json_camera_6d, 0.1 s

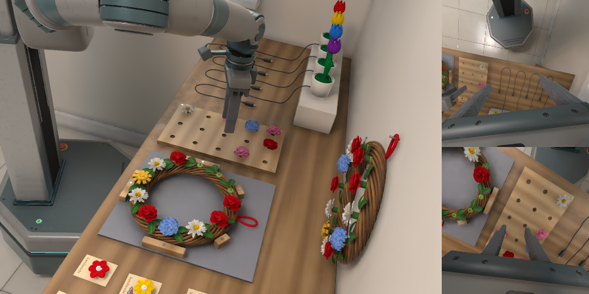R 20 -67 1074, -13 76 64, -8 -65 75, 50. L -48 -466 1167, -12 75 65, -8 -66 74, 128. Camera 728, 12 -75 -65
{"right": {"position": [0.020, -0.067, 1.074], "rotation": [-0.988, -0.048, -0.144, -0.079, -0.652, 0.754], "gripper": 0.050}, "left": {"position": [-0.048, -0.466, 1.167], "rotation": [-0.989, -0.041, -0.140, -0.078, -0.663, 0.745], "gripper": 0.128}}

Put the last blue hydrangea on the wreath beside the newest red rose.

{"right": {"position": [0.065, -0.089, 1.118], "rotation": [-0.989, -0.041, -0.139, -0.078, -0.657, 0.750], "gripper": 0.050}, "left": {"position": [-0.048, -0.466, 1.167], "rotation": [-0.989, -0.041, -0.141, -0.078, -0.662, 0.745], "gripper": 0.128}}
